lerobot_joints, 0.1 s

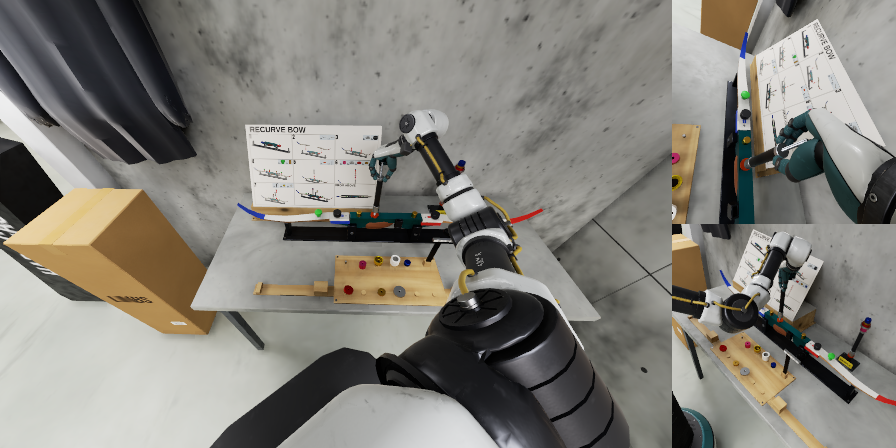R joints 32 56 80 69 -83 -28, 497 -538 303, 0 0 -100, 93 37 0, 17, tips 15 32 124, 23 64 125, 6 64 125, -10 42 56, -22 42 51. Torso joints 442. Base. Head -34 47. Camera 58 -52 756, 56 -38 -73, -57 -82 0
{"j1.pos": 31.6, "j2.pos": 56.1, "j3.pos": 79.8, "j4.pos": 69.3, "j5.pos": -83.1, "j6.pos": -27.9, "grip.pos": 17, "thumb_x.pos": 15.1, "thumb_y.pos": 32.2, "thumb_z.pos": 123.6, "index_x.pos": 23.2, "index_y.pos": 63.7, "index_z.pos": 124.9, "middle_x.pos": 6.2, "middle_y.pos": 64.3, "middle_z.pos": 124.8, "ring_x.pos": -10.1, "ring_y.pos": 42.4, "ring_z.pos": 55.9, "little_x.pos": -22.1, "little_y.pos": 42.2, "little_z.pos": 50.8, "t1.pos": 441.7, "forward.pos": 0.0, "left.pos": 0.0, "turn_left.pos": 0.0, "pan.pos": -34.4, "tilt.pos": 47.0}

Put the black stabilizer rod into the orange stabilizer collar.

{"j1.pos": 31.2, "j2.pos": 56.5, "j3.pos": 79.8, "j4.pos": 70.2, "j5.pos": -82.5, "j6.pos": -27.9, "grip.pos": 2, "thumb_x.pos": 16.7, "thumb_y.pos": 54.2, "thumb_z.pos": 115.6, "index_x.pos": 21.5, "index_y.pos": 53.1, "index_z.pos": 122.0, "middle_x.pos": 5.2, "middle_y.pos": 54.0, "middle_z.pos": 120.8, "ring_x.pos": -10.6, "ring_y.pos": 41.9, "ring_z.pos": 56.5, "little_x.pos": -21.4, "little_y.pos": 41.3, "little_z.pos": 51.4, "t1.pos": 441.7, "forward.pos": -0.1, "left.pos": 0.0, "turn_left.pos": 0.0, "pan.pos": -34.4, "tilt.pos": 47.0}
